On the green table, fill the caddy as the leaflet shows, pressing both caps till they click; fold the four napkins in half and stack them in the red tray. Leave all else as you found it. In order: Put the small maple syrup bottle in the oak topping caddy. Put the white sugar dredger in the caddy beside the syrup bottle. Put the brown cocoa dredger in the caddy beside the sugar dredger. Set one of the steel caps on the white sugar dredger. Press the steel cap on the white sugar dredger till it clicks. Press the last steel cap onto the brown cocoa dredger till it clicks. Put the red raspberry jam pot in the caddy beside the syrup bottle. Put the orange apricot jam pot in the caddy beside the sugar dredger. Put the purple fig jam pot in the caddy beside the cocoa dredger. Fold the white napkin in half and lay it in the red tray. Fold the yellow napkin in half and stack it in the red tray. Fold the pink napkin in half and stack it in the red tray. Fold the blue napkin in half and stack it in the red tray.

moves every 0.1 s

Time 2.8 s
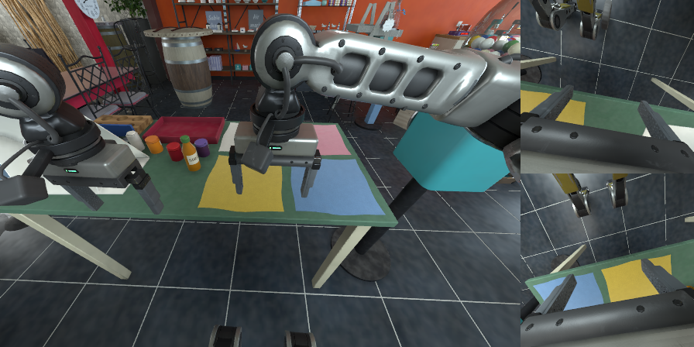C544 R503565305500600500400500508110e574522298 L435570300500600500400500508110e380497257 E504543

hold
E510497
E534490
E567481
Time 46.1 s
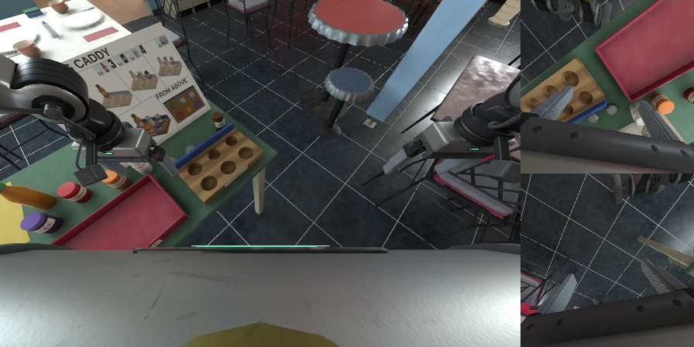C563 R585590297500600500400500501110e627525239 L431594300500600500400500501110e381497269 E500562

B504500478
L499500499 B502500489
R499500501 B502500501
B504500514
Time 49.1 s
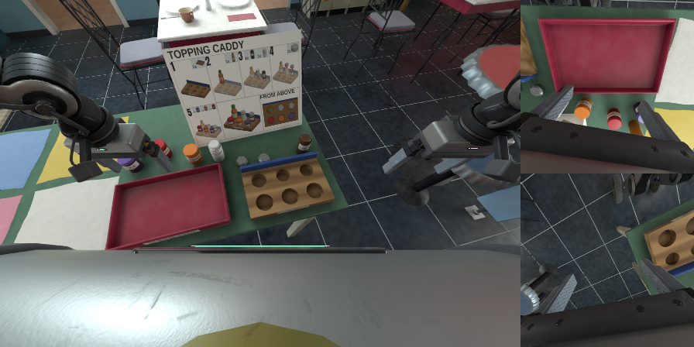C563 R585589298500600500400500501110e627526239 L427593303498600503400498497110e380497267 E500562

L475492518505493503500
L469490519506492503500
L465489520506491503500
L461488519506490504500e488511477
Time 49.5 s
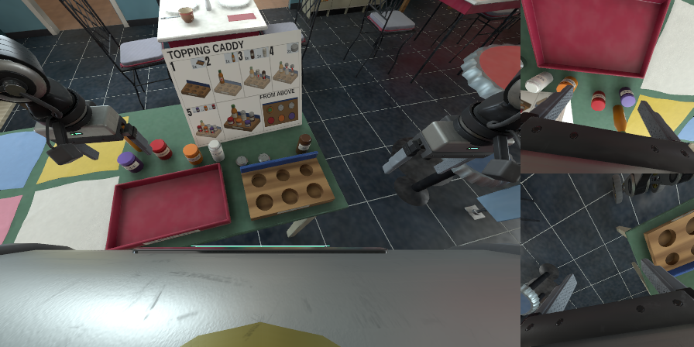C563 R585589298500600500400500501110e627526239 L413589311493599511401495484110e376499258 E500562

L458488517506489504500e488515476
L456489515505488503500e488518476
L456491513505488502500e489521477
L457494510504488501500e490525479
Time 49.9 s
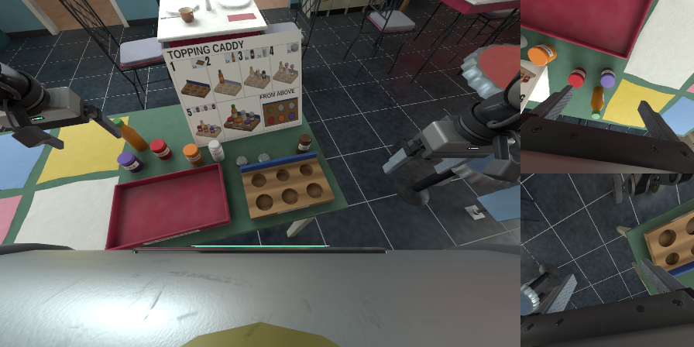C563 R585589298500600500400500501110e627526239 L396584317488598517405494469110e370507248 E500562

L460498507503489500500e491529481
L465502505501490498500e493532487
L470506505500491497500e495535492
L476509505499492497500e497535499
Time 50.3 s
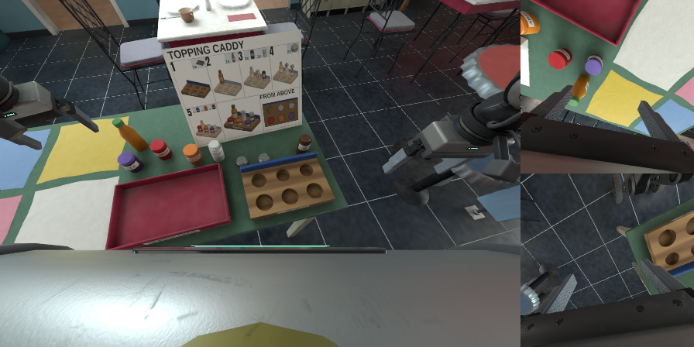C563 R585589298500600500400500501110e627526239 L380586320489598517411498454110e367521242 E500562

L484512507498494497500e499536504
L491513509497497496500e502536510
L497513512497499495500e504532515
L502513514497500496500e506530519
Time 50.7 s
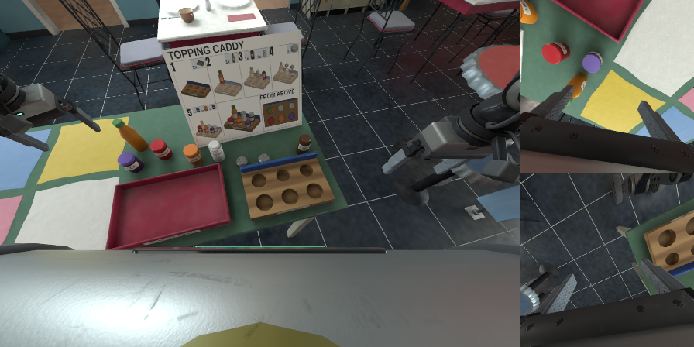C563 R585590298500600500400500501110e627526239 L376591324494599513413501450110e368536246 E500562

L507511516496501496500e507524521
L511508517496503497500e509520525
L513505518496504498500e510516526
L514503518496505498500e510512525
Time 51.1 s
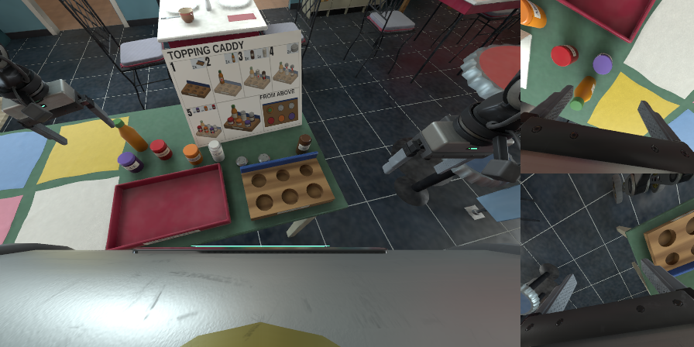C563 R585590298500600500400500501110e627526239 L381595332500600506411502454110e372546256 E500562

L514499517497505499500e510509525
L514497516497505500500e510506523
L513497514498504500500e509503520
L511496513498504500500e508501517
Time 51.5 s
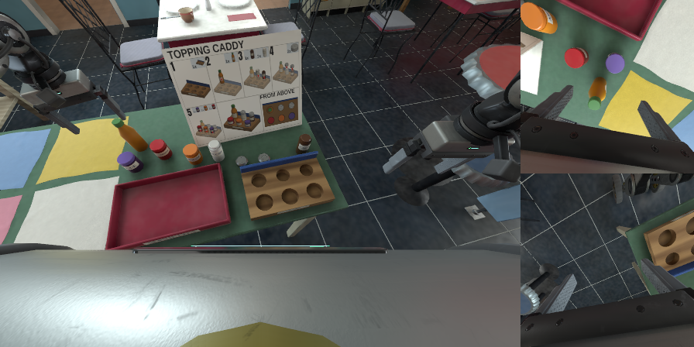C563 R585589298500600500400500501110e627526239 L387593338501600502409501460110e376548266 E500562

L509496510498503500500
L507496508499503501500
L504498504
L502499502
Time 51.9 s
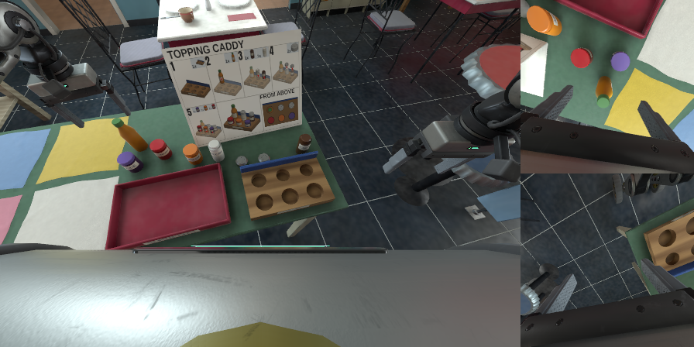C563 R585589298500600500400500501110e627526239 L390592342500600500407500463110e379548271 E500562

hold
hold
hold
L499504502500500500491
L497508506500500500482
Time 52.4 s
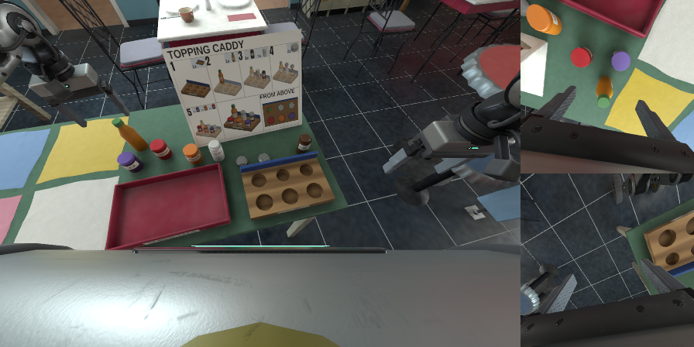C563 R585589298500600500400500501110e627526239 L390593342500600500407500463092e379548271 E500562

L496513509
L496518512500500500491
L496525512
L496530512500500500491
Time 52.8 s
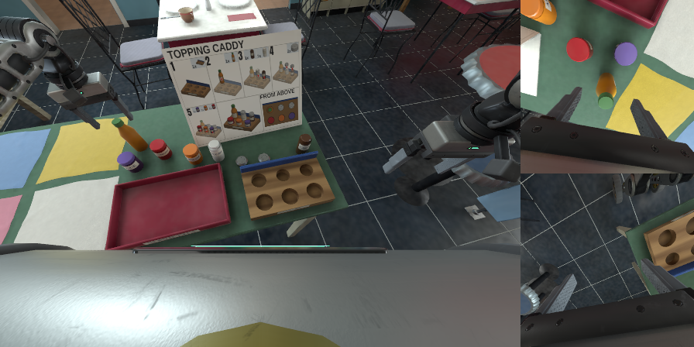C563 R585589298500600500400500501110e627526239 L388602347500600500407500463074e382551275 E500562

L497533508
L498533505500500500500
L499529502
L500524501
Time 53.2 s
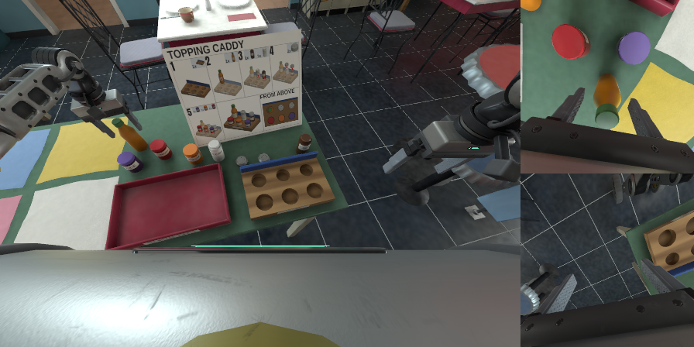C563 R585589298500600500400500501110e627526239 L387615349500600500407500463074e386555277 E500562

L500518500
L500513499500500500497
L500506500500500500497
L500502500
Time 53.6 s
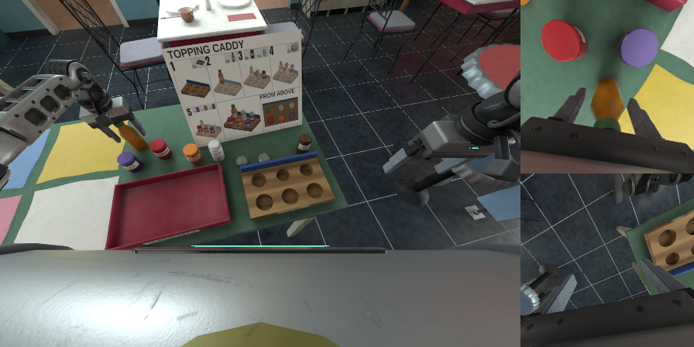C563 R585589298500600500400500501110e627526239 L387620349500600500407500463071e387557278 E500562

hold
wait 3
L500500500500500500494
hold
L500500500500500500494
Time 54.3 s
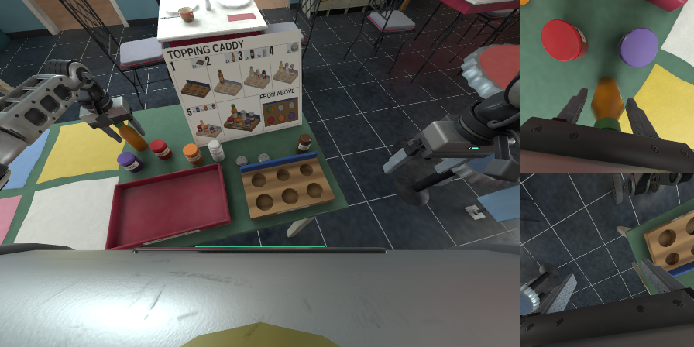C563 R585589298500600500400500501110e627526239 L387620349500600500407500463065e387557278 E500562

hold
L500500500500500500494
hold
L500500500500500500494
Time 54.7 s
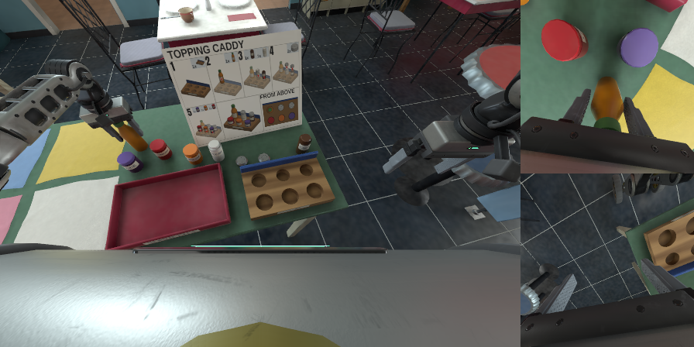C563 R585589298500600500400500501110e627526239 L387620349500600500407500463054e387557278 E500562

hold
L500500500500500500494
hold
L500500500500500500494
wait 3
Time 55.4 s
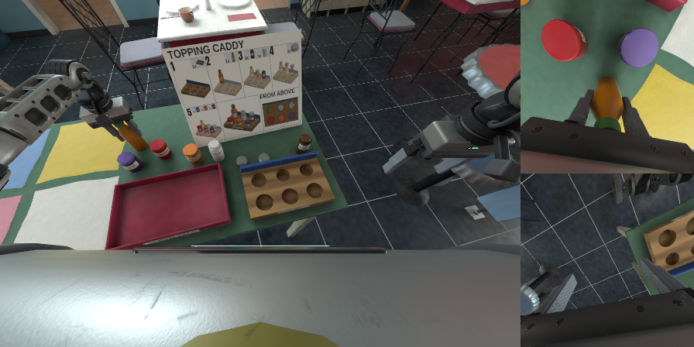C563 R585589298500600500400500501110e627526239 L387620349500600500407500463046e387557278 E500562

L500493500
L500484500
L500474500
L501466500500499500500
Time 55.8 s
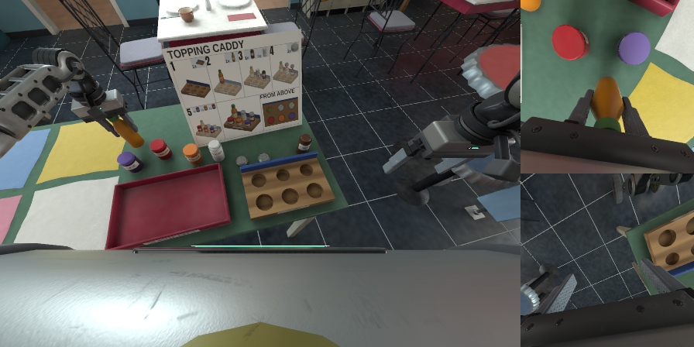C563 R585589298500600500400500501110e627526239 L387614349500600500407500463046e385555277 E500562

L502458499500494500500
L507454498500489500500
L520463493500485500500
L534477489500483499500
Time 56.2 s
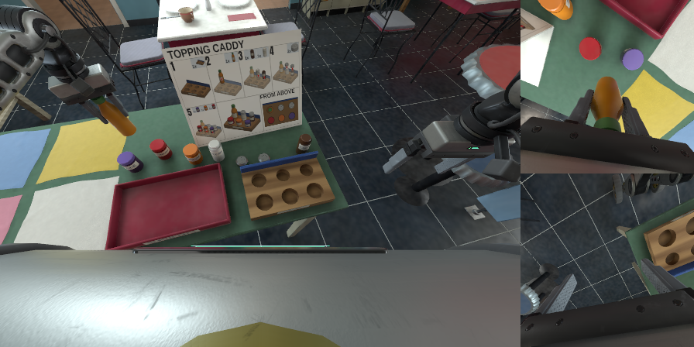C563 R585589298500600500400500501110e627526239 L393596347500600500415500447046e383550277 E500562

L539490486500482500500
L539497486500482500500e503510498
L539500486499482499500
L537501487500482499500
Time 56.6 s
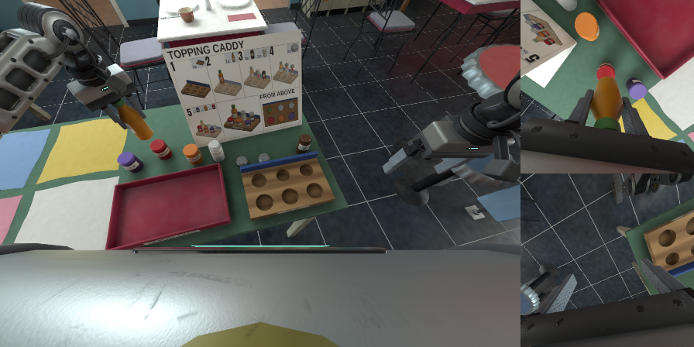C563 R585589298500600500400500501110e627526239 L410594341500600500432500427046e383554275 E500562

L536500488500482500500e503502503
L535500488500482500500e503500504
L533499489500482500500e504501505
L533500488500482499500e504500506
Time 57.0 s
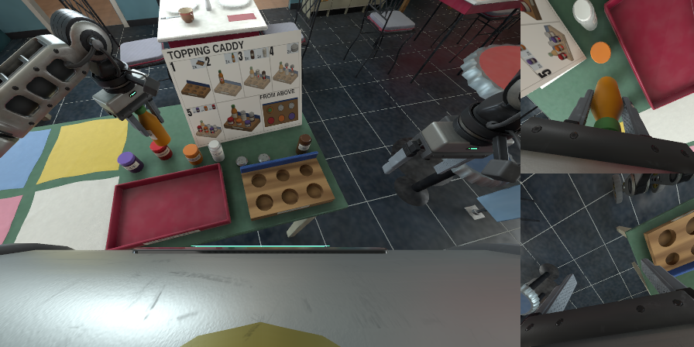C563 R585590298500600500400500501110e627526239 L425595336500600500454500411046e385555277 E500562

L533499489500482499500e505499508
L533500489500482500500e506498510
L532500489499482500500e508500511
L532499489500482500500e509500511
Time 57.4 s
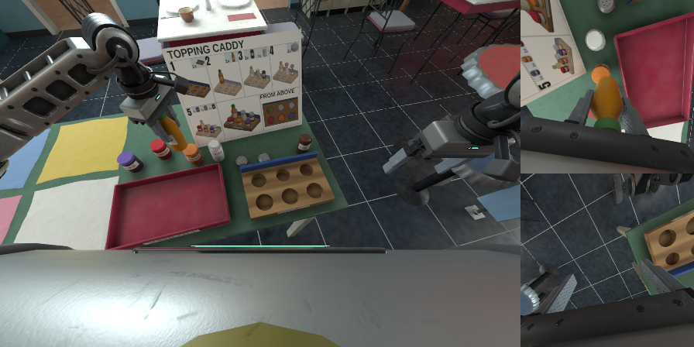C563 R585589298500600500400500501110e627526239 L439595330500600500479500402046e388554281 E500562

L532499489500482500500e510499512
L533499489500482499500e511498513
L533500488500482499500e512497514
L533499488500482500500e514497515
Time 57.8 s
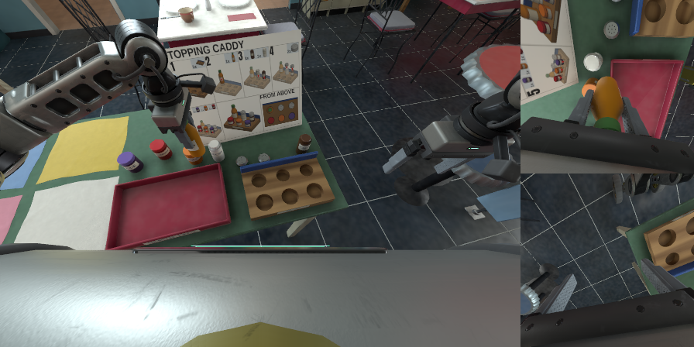C563 R585589298500600500400500501110e627526239 L451595326501600500502500400046e392554286 E500562

L534499488500482500500e517497517
L535500488500483500500e518496518
L536500488500482500500e520496518
L537499487500482500500e523499517
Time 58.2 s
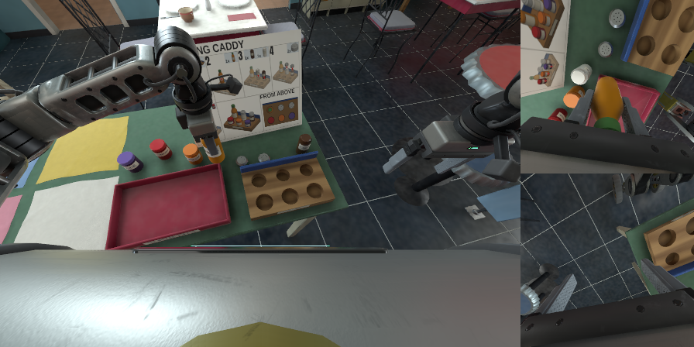C563 R585589298500600500400500501110e627526239 L466595321500600500528500404046e400552294 E500562

L540499486500482499500e527497518
L542500486500482499500e531499518
L544501485500482500500e535497519
L544503484500484500500e537497517
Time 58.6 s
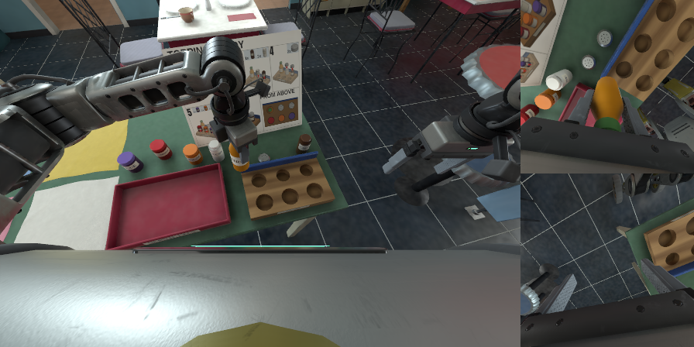C563 R585589298500600500400500501110e627526239 L487596313500600500555500416046e414552301 E500562

L537511487500488500500e532504510
L527521491500492500500e523512503
L514526495e512514498
L505524498500498499500e503511496
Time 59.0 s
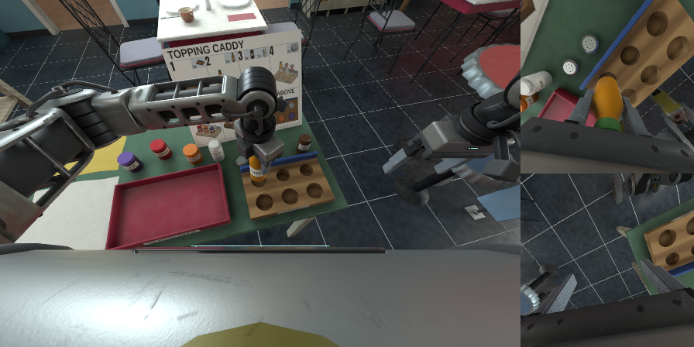C563 R585590298500600500400500501110e627526239 L497605310500600500563500422046e425555304 E500562

L501519499
L500514500500500500500
L500507500
hold
